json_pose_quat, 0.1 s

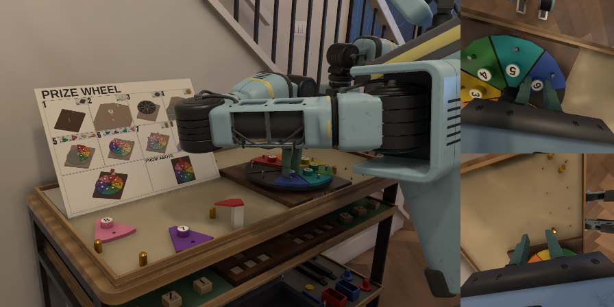R 450 -141 140, 0 0 -100, -100 0 0, 33. L 384 126 68, 0 0 -100, 0 100 0, 24. Base. Camera -234 851 408, 73 -61 -30, -64 -77 2
{"right": {"position": [0.450, -0.141, 0.140], "rotation": [0.002, 0.706, -0.708, 0.000], "gripper": 0.033}, "left": {"position": [0.384, 0.126, 0.068], "rotation": [0.001, -0.001, 1.000, 0.002], "gripper": 0.024}, "base": [0.000, 0.000, 0.000]}

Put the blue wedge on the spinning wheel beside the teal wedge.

{"left": {"position": [0.384, 0.126, 0.069], "rotation": [0.002, -0.001, 1.000, 0.002], "gripper": 0.034}}
